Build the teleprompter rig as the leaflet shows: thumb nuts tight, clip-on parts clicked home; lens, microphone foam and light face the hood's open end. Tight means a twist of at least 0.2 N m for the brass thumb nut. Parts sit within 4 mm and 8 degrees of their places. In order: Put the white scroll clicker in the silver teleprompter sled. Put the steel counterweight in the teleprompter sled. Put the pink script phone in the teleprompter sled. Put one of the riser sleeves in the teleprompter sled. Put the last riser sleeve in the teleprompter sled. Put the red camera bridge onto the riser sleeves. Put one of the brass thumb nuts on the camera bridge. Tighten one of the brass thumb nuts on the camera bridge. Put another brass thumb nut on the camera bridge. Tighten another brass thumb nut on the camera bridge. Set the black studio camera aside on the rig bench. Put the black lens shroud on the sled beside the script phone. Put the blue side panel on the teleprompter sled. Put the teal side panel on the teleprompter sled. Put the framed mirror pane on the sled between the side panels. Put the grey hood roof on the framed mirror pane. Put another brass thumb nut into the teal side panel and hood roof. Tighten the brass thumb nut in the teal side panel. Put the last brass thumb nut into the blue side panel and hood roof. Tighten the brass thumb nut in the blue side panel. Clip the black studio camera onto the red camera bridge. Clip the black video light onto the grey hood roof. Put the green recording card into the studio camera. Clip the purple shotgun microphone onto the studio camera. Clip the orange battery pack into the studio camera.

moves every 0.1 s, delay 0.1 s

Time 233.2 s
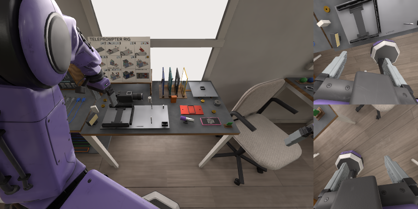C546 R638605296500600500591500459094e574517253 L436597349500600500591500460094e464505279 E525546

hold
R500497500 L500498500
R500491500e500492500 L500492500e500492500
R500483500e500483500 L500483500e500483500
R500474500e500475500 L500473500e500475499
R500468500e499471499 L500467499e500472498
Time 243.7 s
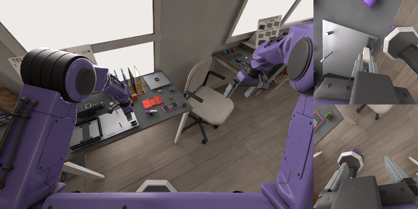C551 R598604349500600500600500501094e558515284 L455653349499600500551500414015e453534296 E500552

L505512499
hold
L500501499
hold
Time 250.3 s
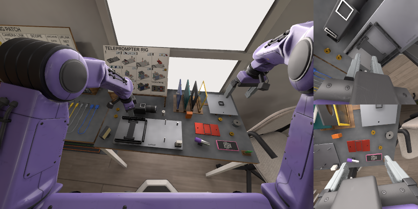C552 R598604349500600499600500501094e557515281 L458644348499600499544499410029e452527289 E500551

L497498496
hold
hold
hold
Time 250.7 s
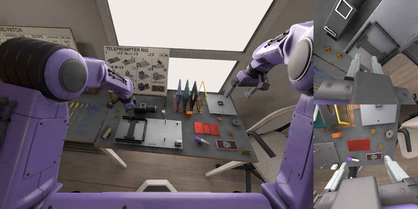C551 R598603349500600500600500501094e558515284 L458643349499600500544500410029e453527293 E500552

hold
hold
R500500498500500500474
R507506500
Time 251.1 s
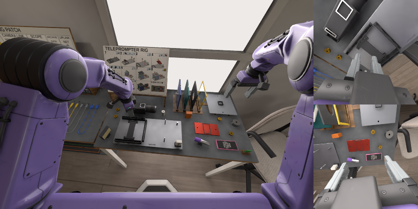C551 R598604349500600500600500501092e558515284 L458643349499600500544500410029e453527292 E500552

R517515501500501500500
R527529502500502500500
R534542502500503500500
R537551501
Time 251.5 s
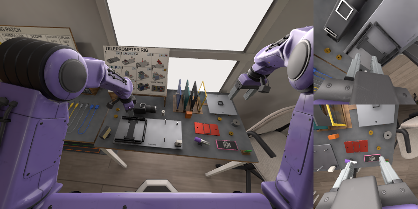C551 R603609349500600500600500500068e561517286 L458644348499600500544500410029e453527292 E500552

R538555501500503500500
R537558501
R536558502501503499500e528537523
R535559502e527540521
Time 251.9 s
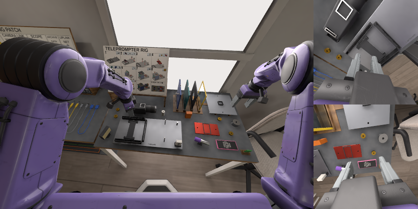C551 R615627350499600499600501497068e571526293 L458643349499600500544500410029e453527292 E500552

R535559502501503499500e527544519
R534559501e529547516
R534559501501503500500
R533560501
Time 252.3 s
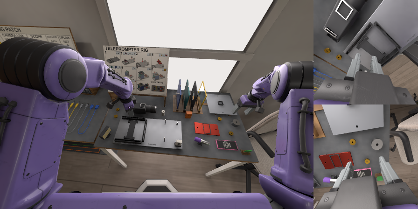C551 R626646351500600499600500494068e580540300 L458643349499600500544500410029e453527292 E500552

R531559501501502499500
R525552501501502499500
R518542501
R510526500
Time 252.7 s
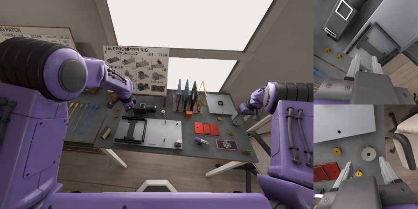C551 R635664351500600500600500492068e589557302 L458643348499600500544500410029e453527291 E500552

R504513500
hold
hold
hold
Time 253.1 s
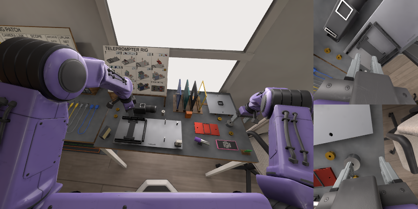C551 R637669352500600500600500492068e591563303 L458643349499600500544500410029e453527292 E500552

hold
R493492500500497500500
R485486499500492500500
R471486498500486500500
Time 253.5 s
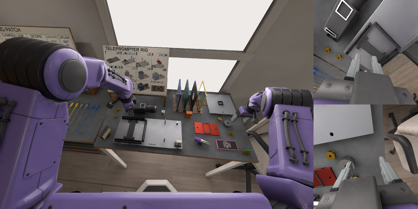C551 R636668351500600500600500493068e591563302 L458643348499600500544500410029e453527291 E500552

R461492497499481500500
R461504498499481500500e479487506
R469513498499485500500
R481514499500491500500
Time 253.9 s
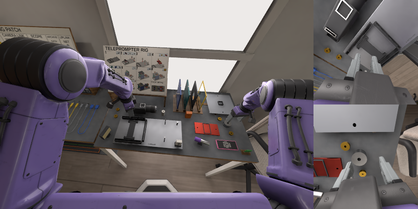C551 R626666351500600500599500512068e586555304 L458643349499600500544500410029e453527292 E500552

hold
hold
hold
hold
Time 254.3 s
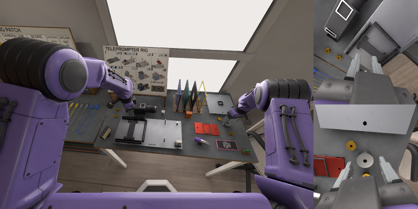C551 R622669351500600500598500518068e583556305 L458644349499600500544500410029e453527292 E500552

R500500500
R500504500
R500511499
R499517499
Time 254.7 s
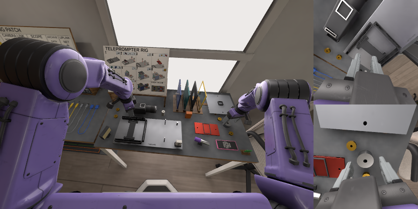C551 R622670351500600500598500518068e583556305 L458644349499600500544500410029e453527292 E500552

R499520499
R499519500
R499516499
R499511499
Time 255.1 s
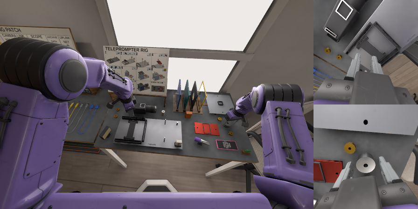C551 R622676350500600500598500518068e584560305 L458644349499600500544500410029e453527292 E500552

R500506500
R500503500
hold
hold
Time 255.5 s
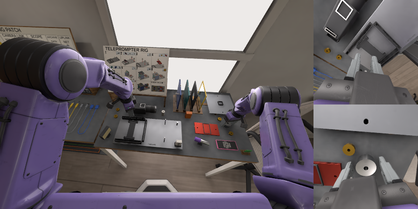C551 R622678350500600500598500518068e584563305 L458644349499600500544500410029e453527292 E500552

R500500500500500501460
R500500500500500501460
R500500500500500500460
R500500500500500500490
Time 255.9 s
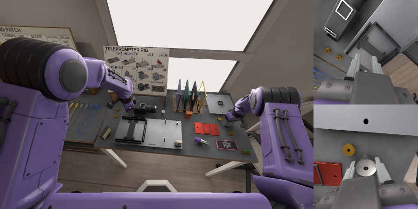C551 R622678350499600500598500518046e585563305 L458644349499600500544500410029e453527292 E500552

R500498500500500500490
R500488500500500500490
R497476500
R483464500
R466459499
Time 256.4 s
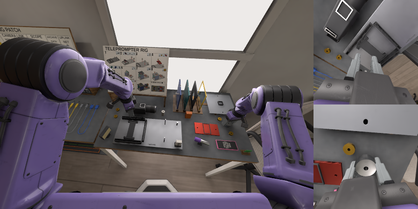C552 R621676350500600500598500518046e584561305 L458644348499600499544500410029e453527291 E500552

R449464498e463459499
R438473498e457465499
R433482498e454474499
R431487499
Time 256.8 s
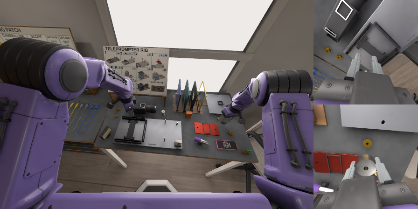C551 R606664350500600500598500518046e571545304 L458644349499600500544500410029e453527292 E500552

R430489498
R430490498
R429490498
R429490498
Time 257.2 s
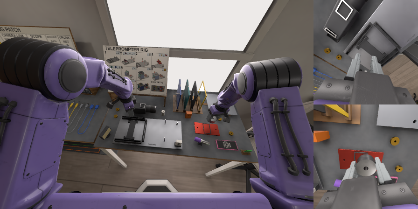C551 R586661349500600500598500517046e560541303 L458643348499600499544500410029e453527291 E500552

R430490498
R431490498e467489489
R431491498e476489489
R431492498e483491491
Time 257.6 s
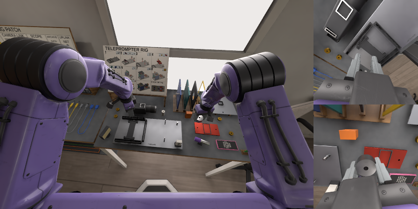C551 R564658349500600500598500518046e546537299 L458643348499600500544500410029e453527291 E500552

R431498498500499501500e486498495
R435506499e487505499
R449516499e493513505
R467522499e498517509
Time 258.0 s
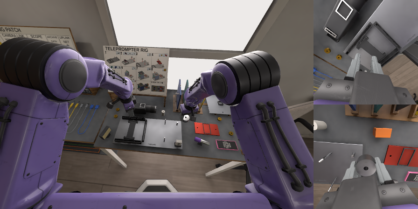C551 R542658348500600500598500518046e541536297 L458643349499600500544500410029e453527292 E500552

R484518499e502514508
hold
hold
R500499499500500500500
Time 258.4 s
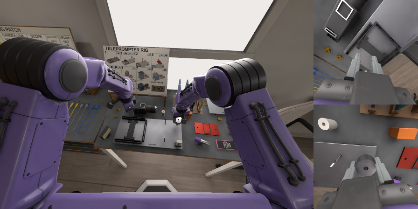C552 R533664347500600500598500518046e540540299 L458644348499600500544500410029e453527291 E500552

hold
hold
R500502500
R501504500e502504503
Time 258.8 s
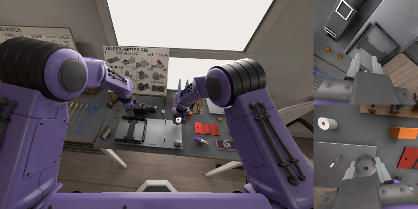C551 R533664347500600500598500518046e540540300 L458643349499600500544500410029e453527292 E500552

R501506499500500499500e504505504
R500506499e505505504
R500506499
R500505499
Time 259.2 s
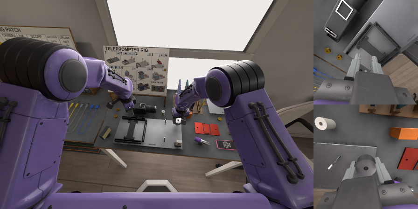C551 R533666347500600500598500518046e541542300 L458643348499600500544500410029e453527292 E500552

hold
hold
R500499500
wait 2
R500505500
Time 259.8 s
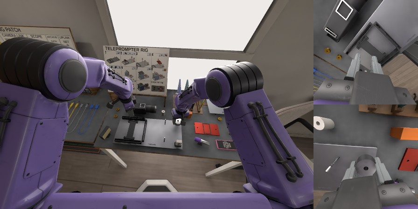C551 R533667347500600500598500518046e542543301 L458643348499600500544500410029e453527292 E500552

R500512500
R500517499
R499518499
R500514499
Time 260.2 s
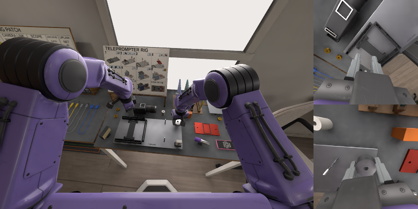C551 R533671347500600500598500518046e542545302 L458643349499600500544500410029e453527292 E500552

R500509500
R500504500
R500502500500500500515
hold
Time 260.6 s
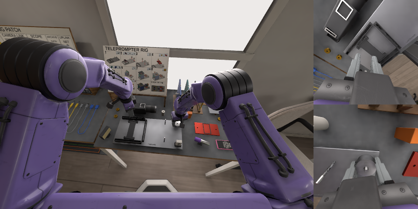C551 R533675347500600500598500518046e541549303 L458643348499600500544500410029e453527291 E500552

hold
hold
R500498500
R500489499
R501476499
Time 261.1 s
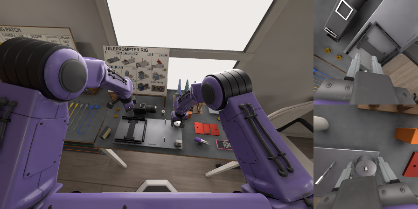C551 R533675348500600500598500518061e542549303 L458643348499600500544500410029e453527292 E500552

R509463495500496500500
R520457491500490500515
R535464483500482500500
R548476478500476500500
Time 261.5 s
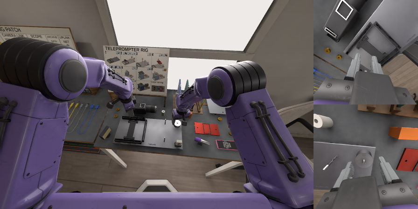C551 R536665346501600500598499522077e544540301 L458643348499600500544500410029e453527292 E500552

R557488474500472500500
R561495472499470500500
R561498471499469500500
R561500471499469500500
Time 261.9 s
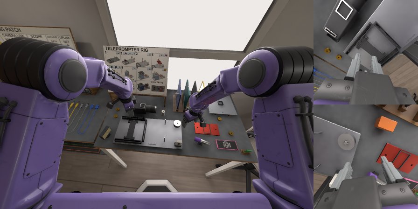C551 R552659339500600501587499549076e557531298 L458643349499600500544500410029e453527292 E500552

R560500471500469500500
R561500471500469500500
R561502471500469500500
R561504471500469499500
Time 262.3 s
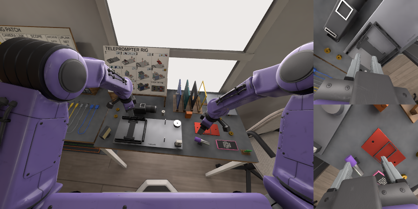C551 R575659329500600500562500579076e580528292 L458643349499600500544500410029e453527292 E500552

R559510472500470499500
R558517473500471499500
R556525474500472500500
R553530475500474499500
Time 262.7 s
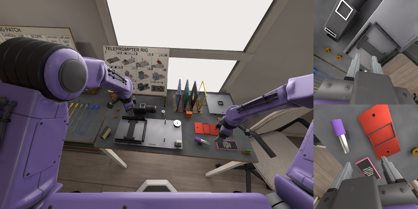C551 R594662321500600501532499595076e596531287 L458643349499600500544500410029e453527292 E500552

R543531480500479499500
R530528485500485499500
R517518492
R507509496500496499500
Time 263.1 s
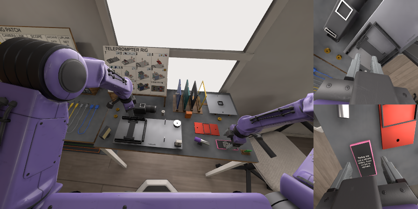C551 R606671315500600500511500599076e604538285 L458643349499600500544500410029e453527292 E500552

hold
hold
R500500500500500500500
hold
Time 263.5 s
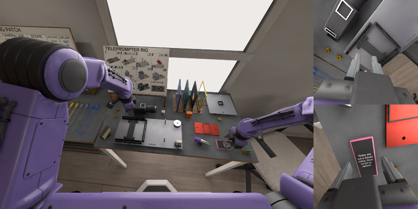C551 R609673314501600500507500600076e606540285 L458643349499600500544500410029e453527292 E500552

hold
hold
R500504500
R500509500
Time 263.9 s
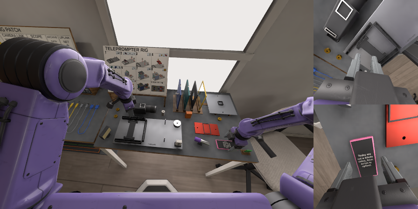C551 R609674314500600500507500600076e606540285 L458643349499600500544500410029e453527292 E500552

R500513500
R500514500
R500511500
R500508499
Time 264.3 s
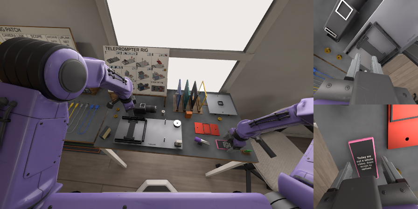C551 R609677314500600500507500600076e606543286 L458643349499600500544500410029e453527292 E500552

R500505500
R500503500
R500502500
hold
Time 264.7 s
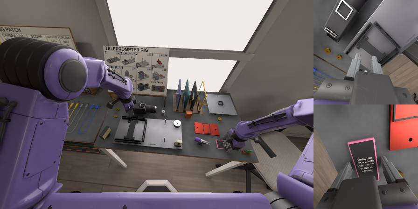C551 R609679314500600500507500600076e606545287 L458643349499600500544500410029e453527292 E500552

hold
R500500500499500501460
R500500500499500501460
R500500500500500500460
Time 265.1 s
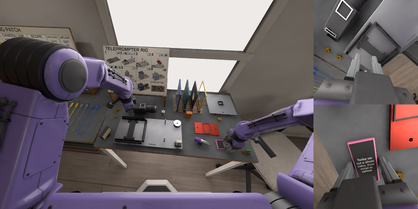C551 R609679314500600500507500600057e606545287 L458643349499600500544500410029e453527292 E500552

R500500500500500500490
R500498500500500500490
R499487500500500500490
R497474500
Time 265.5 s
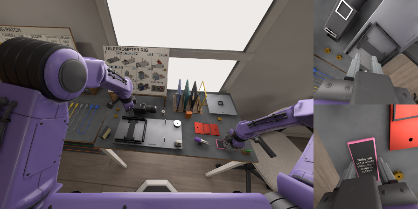C551 R609679314500600500507500600057e607545287 L458643348499600500544500410029e453527292 E500552

R486458503
R472449506
R457449510
R446455512
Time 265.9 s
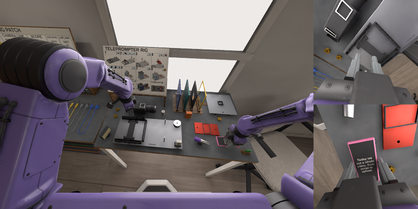C551 R604667315500600501507499600057e604536284 L458643349499600500544500410029e453527292 E500552

R439465514
R434473516
R432477516
R430479516
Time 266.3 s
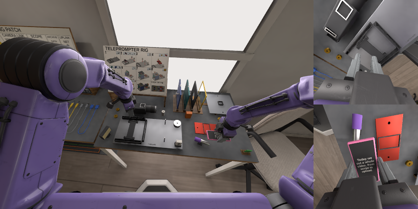C551 R585655320501600500507500600057e591525284 L458643349499600500544500410029e453527292 E500552

R430479516
R430479516
R430479516
R430480516
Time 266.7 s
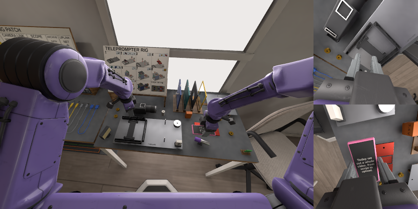C551 R562648325501600500507500600057e577520286 L458643349499600500544500410029e453527292 E500552

R430482516
R431487516
R441496514
R455504510500500501500
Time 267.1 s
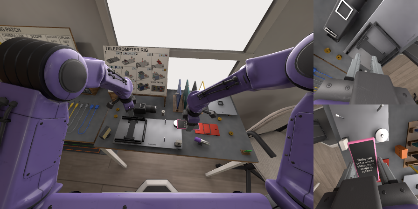C551 R540643330501600500507500600057e564519288 L458643349499600500544500410029e453527292 E500552

R473506506
hold
hold
hold
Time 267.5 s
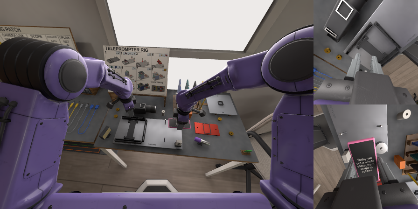C551 R531645332500600500507500600057e557521290 L458643348499600500544500410029e453527291 E500552

R500500500
hold
B503500504
B510500516
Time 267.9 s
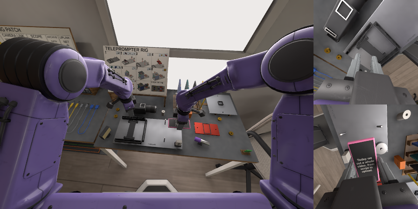C551 R531645332500600500507500600057e557522290 L458643349499600500544500410029e453527292 E500552

B520501534
R498500503 L498502502 B530501550
B537502560
L497502503 B541502567
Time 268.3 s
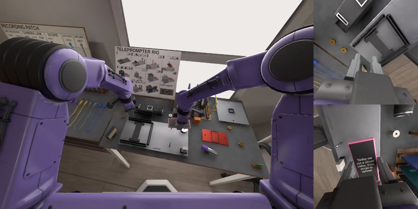C551 R530645332500600500507500600057e558522288 L458643349499600500544500410029e454527292 E500552

B542503569
R499499498 L499499498 B539502563
B532502553
B523501538
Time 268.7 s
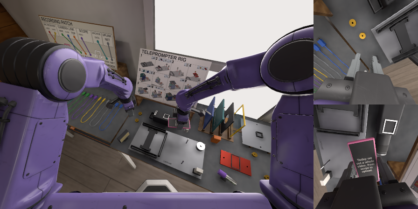C552 R531645332500600500507500600057e559522287 L458644348499600499544500410029e454527290 E500552

B513500521
R502498497 L502498498
R503498497
L503498498
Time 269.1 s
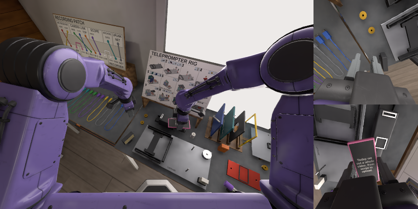C552 R531645331500600500507500600057e557522290 L458644348500600499544500410029e453527291 E500552

hold
hold
hold
hold
